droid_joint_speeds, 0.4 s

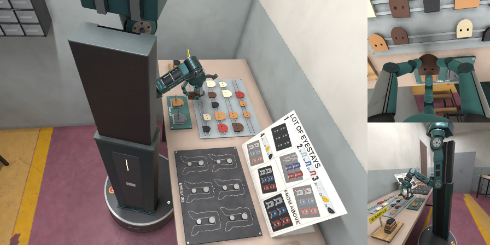R joints 60 -9 133 26 -92 144, 256 -211 85, 0 -1 -100, -96 28 0, 38, tips 0 -27 152, 24 14 152, -24 14 152. Torso joints 776. Base. Camera -618 -240 979, 60 4 -80, 19 -98 10

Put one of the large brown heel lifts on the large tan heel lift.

[-0.28, -0.46, 0.37, -0.15, 0.17, 0.18, 0.84, 0.000, 0.000, 0.000, 0.000, 0.000, 0.000, 0.000, 0.000, 0.000, 0.000, 0.000, 0.000, 0.000]
